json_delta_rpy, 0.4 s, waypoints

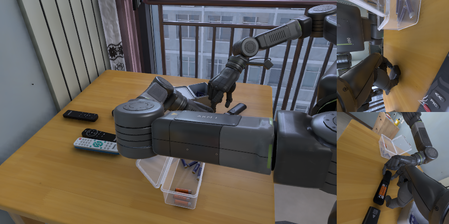R 431 -69 55, 1 21 -98, 7 98 21, 42, tips 15 8 118, 15 86 118, 6 43 74, -10 40 66, -21 38 59. L 430 6 13, -5 -65 -76, 100 -8 0, 17, tips 13 -26 123, 14 -70 125, 7 -45 62, -10 -43 55, -22 -42 51. Base. Camera 54 589 573, 56 -59 -58, -75 -66 -5

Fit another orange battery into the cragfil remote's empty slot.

{"right": {"position": {"x": -3.3, "y": -23.2, "z": -2.0}, "rotation": {"roll": -3.3, "pitch": -2.9, "yaw": -20.0}, "grip": 0.32, "thumb": {"thumb_x": 0.0, "thumb_y": 7.4, "thumb_z": -6.0}, "index": {"index_x": 1.1, "index_y": -8.6, "index_z": -6.4}, "middle": {"middle_x": 0.0, "middle_y": 0.0, "middle_z": -0.3}, "ring": {"ring_x": 0.0, "ring_y": 0.0, "ring_z": 0.1}, "little": {"little_x": 0.5, "little_y": 0.3, "little_z": -0.1}}, "left": {"position": {"x": -0.8, "y": -2.6, "z": -6.1}, "rotation": {"roll": -0.1, "pitch": 0.3, "yaw": 0.1}, "grip": 0.01, "thumb": {"thumb_x": 7.5, "thumb_y": -38.2, "thumb_z": -17.0}, "index": {"index_x": 8.0, "index_y": 40.8, "index_z": -18.8}, "middle": {"middle_x": 0.0, "middle_y": 0.8, "middle_z": 0.6}, "ring": {"ring_x": -0.2, "ring_y": -0.2, "ring_z": -0.3}, "little": {"little_x": 0.4, "little_y": 0.0, "little_z": 0.2}}, "base": {"forward": -1.0, "left": 0.3, "turn_left": 0.0}}
